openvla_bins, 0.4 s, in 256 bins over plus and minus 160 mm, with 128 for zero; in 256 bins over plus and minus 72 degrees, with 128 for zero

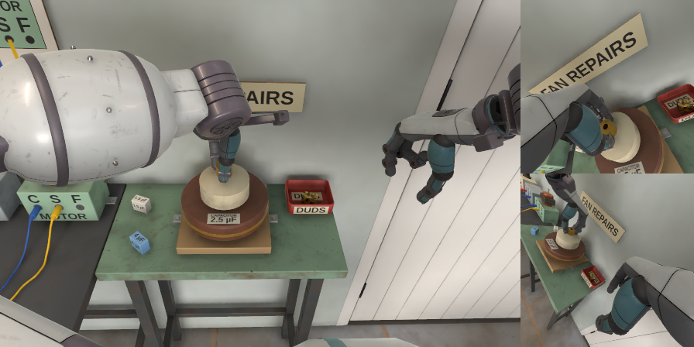R 264 12 638, -5 75 66, -51 -58 63, 35, tips 21 20 154, 21 96 155, 9 54 92. L -76 -13 732, -5 76 65, 20 65 -73, 22, tips 19 -36 153, 34 -80 154, 8 -77 153. Base. Camera 1432, 4 -76 -65

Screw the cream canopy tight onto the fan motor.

128 128 128 128 128 128 75 128 128 128 128 128 128 128 128 128 128 127 129 125 170 164 15 128 128 128 128 128 128 128 128 128 128 128 128
